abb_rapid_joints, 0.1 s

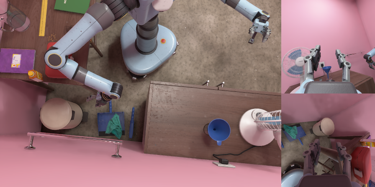R joints -29 78 116 40 -102 83, 220 -607 793, -29 -61 -73, -68 -40 61, 50. L joints 21 23 88 146 -67 -102, 533 216 1081, 25 -76 60, -87 -45 -20, 48. Torso joints 378. Camera 497 -477 2055, -11 9 -99, 64 77 0
T_ROB_R: MoveAbsJ [-28.8,77.7,116.2,39.9,-101.7,82.6], vmax, fine, tool0;
T_ROB_R: g_MoveTo 50.2;
T_ROB_L: MoveAbsJ [21.5,22.6,87.7,146.3,-67.0,-102.3], vmax, fine, tool0;
T_ROB_L: g_MoveTo 47.6;
Set_torso [378.4];

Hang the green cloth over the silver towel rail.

T_ROB_R: MoveAbsJ [-29.0,69.5,111.8,34.9,-100.1,78.1], vmax, fine, tool0;
T_ROB_L: MoveAbsJ [21.4,22.7,87.6,146.9,-67.1,-102.6], vmax, fine, tool0;
